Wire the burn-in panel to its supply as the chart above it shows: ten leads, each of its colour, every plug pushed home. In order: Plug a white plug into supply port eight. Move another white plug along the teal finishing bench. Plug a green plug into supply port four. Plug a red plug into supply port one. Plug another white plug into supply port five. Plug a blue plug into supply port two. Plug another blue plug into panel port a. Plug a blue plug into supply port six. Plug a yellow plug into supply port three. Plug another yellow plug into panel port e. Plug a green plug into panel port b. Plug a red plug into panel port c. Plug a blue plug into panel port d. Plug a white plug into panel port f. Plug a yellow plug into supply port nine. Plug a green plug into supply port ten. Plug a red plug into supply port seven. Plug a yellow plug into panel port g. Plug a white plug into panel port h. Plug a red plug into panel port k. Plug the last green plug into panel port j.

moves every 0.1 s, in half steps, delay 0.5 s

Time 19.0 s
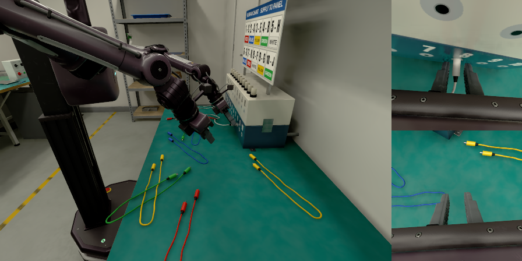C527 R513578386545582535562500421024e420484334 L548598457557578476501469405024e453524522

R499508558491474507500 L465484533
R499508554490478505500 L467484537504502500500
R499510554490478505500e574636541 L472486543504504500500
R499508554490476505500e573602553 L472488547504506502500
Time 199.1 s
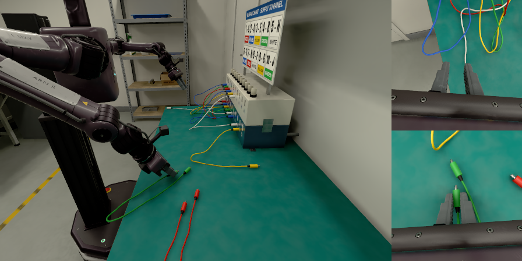C527 R482605378548582532556500417011e397498333 L485579553555582482469500405024e375516584

R511484513e492628497
R509488513500502500500e506612501
R511488513500504500500e519596506
R511488513e527582508
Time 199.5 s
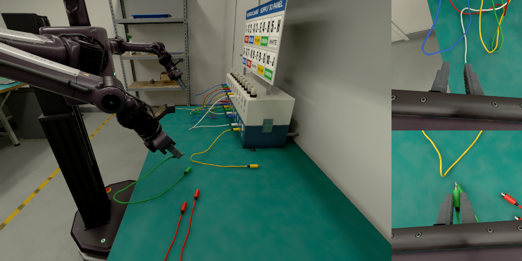C527 R490588385550582528549500413011e393503333 L485579553555582482469500405024e375515584

R511488511500502500500e531564507
R511488511500504500500e535554505
R511486511500504500500e539544504
R509486511500504500500e538530502
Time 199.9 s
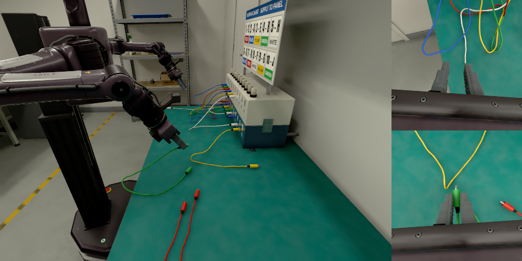C527 R492584388551582526546500411011e393528333 L485579553555582482469500405024e375515584

R518490520500506500500e551500489
R539498547500514500500e599450469
R557506567500520500500
R557514571500520500500
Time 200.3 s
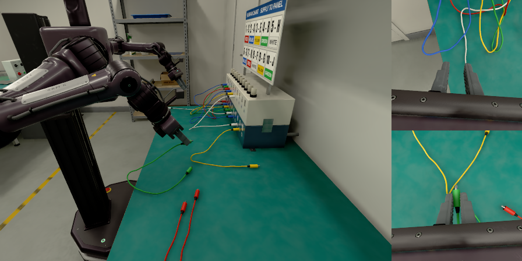C527 R495582390552582525543500410011e399541335 L485579553555582482469500405024e375515584

R554514565500520500500
R550514560500520498500
R550518562500520498500e646412561
R552522565502520500500e640438581
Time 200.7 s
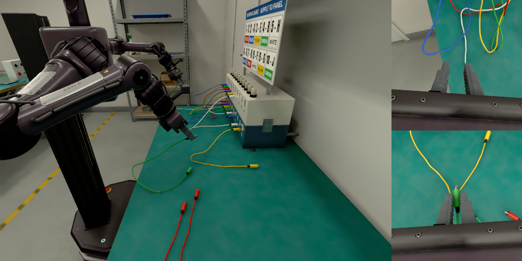C527 R500580396553582521538500407011e411538332 L485579553555582482469500405024e375515584

R555530573502520502500e630460600
R559532573502520500500
R554530559502516498500
R550526537500512498500
